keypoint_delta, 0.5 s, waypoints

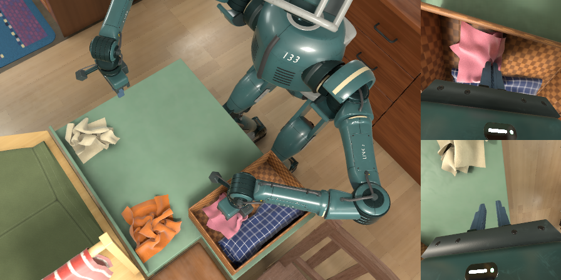R -243 1103 675, 0 100 1, -60 0 80, 22. L 122 1165 315, 0 100 0, 79 -1 61, 3. Base. Camera 1212, 4 91 42, 100 -4 0

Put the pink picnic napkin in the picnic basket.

R500499500500501500500501500 L506510505497500497504500503
